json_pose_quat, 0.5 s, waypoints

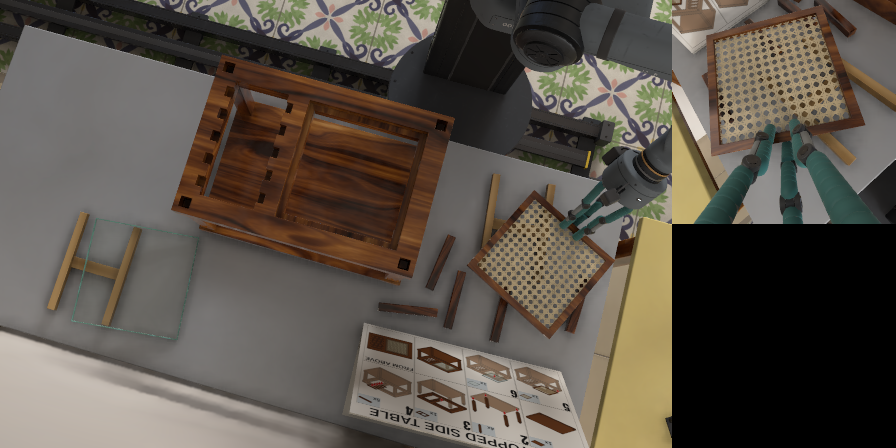R 415 245 46, 50 -27 -82, -4 -96 29, 24. Base. Camera 735 -178 1350, -15 -4 -99, -27 96 0
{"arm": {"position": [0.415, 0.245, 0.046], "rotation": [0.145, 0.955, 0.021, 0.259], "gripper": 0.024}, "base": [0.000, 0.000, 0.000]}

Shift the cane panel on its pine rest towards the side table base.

{"arm": {"position": [0.349, 0.216, 0.046], "rotation": [0.153, 0.955, -0.018, 0.253], "gripper": 0.000}}
